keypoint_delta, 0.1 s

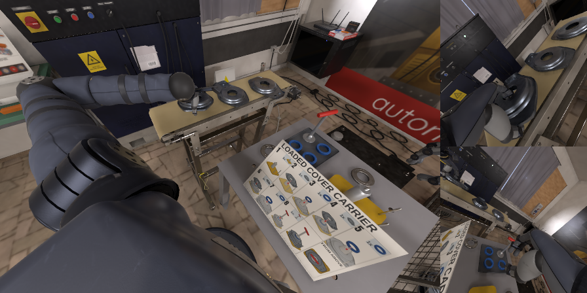R 463 306 160, -5 93 37, -11 -37 92, 22, tips 15 28 125, 24 65 125, 7 65 125, -10 40 66, -22 39 60. L -106 414 507, -2 99 14, 9 14 -99, 54, tips 14 -16 123, 23 -86 125, 7 -85 125, -10 -41 57, -22 -41 51. Base. Head 38 54. Camera 1398, 0 81 59, 100 0 0

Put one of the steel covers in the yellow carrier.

R500500499500498504501501496t500500500i500500500m500500500r500500500l500500500 L500476498499499517501501489t502477497i500518499m498519496r500498499l500500500 B500500500
